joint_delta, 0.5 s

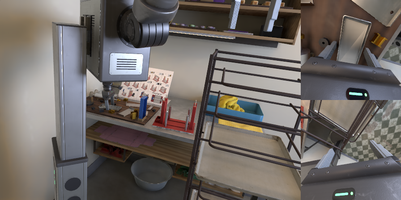R joints 9 139 20 125 -76 55 139, 301 -414 1450, 0 0 -100, 0 -100 0, 110. L joints 54 82 -124 98 -13 -8 -121, 236 560 852, 12 -10 -99, -64 -77 0, 85. Torso joints 929. Base. Camera -226 -862 1423, 46 83 -32, 89 -45 10

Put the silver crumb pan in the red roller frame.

R500500501500500500501500 L497500501497504504498459 B500500500
